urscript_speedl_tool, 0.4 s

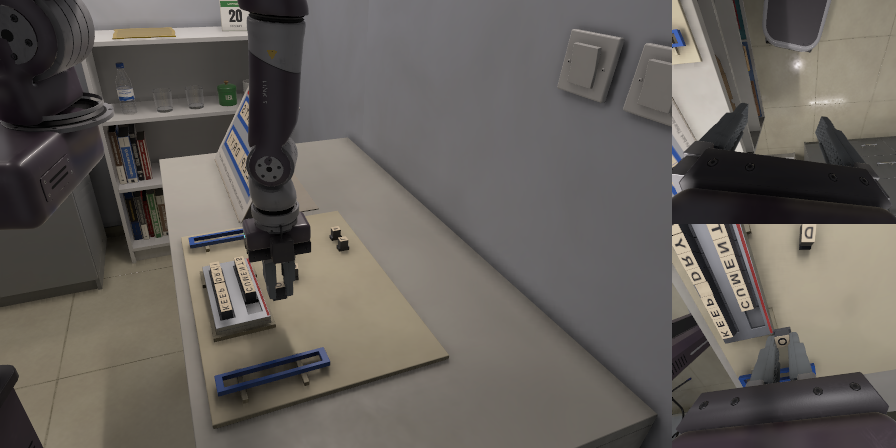R -83 475 597, 0 100 0, 95 0 31, 17. L -555 350 864, 0 100 0, -100 0 -9, 94. Base. Camera 1381, 1 51 86, 100 -2 0

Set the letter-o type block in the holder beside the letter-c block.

speedl(in_tool([0.055, -0.089, 0.030, 0.01, 0.01, -0.09]), a=5) # right
rq_move(222) # right
speedl(in_tool([-0.001, 0.001, 0.000, 0.00, 0.00, 0.00]), a=5) # left
rq_move(0) # left
set_base([0.000, 0.000, 0.000])
